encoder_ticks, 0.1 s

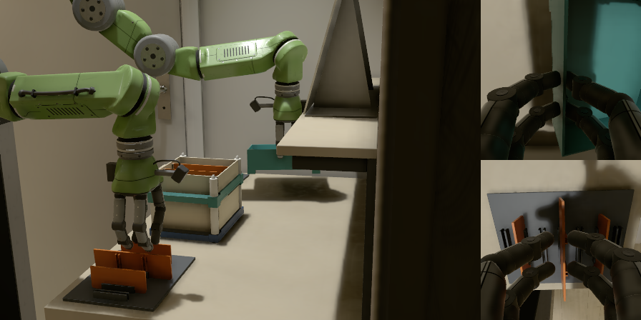R joints 3 -32 60 65 143 113 -128, 412 -212 77, 0 0 -100, -3 -100 0, 13, tips 18 -14 147, 18 15 147, -18 14 146, -18 -14 147. L joints 8 25 14 59 132 119 48, 586 302 113, -1 12 -99, -13 98 12, 0, tips 19 6 146, 18 -6 145, -18 -6 146, -18 7 146. Torso joints 816. Base. Camera 794 -1053 447, -23 94 -25, 97 23 -2
2078,1684,2732,2788,3673,3339,586,13,18,-14,147,18,15,147,-18,14,146,-18,-14,147,2143,2334,2202,2715,3555,3407,2588,0,19,6,146,18,-6,145,-18,-6,146,-18,7,146,816,0,0,2048

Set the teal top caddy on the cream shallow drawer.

2078,1684,2732,2788,3673,3339,586,12,18,-14,146,18,14,147,-18,14,146,-18,-14,147,2115,2304,2279,2747,3448,3576,2583,0,19,-21,129,18,28,121,-18,29,123,-18,-29,120,816,0,0,2048
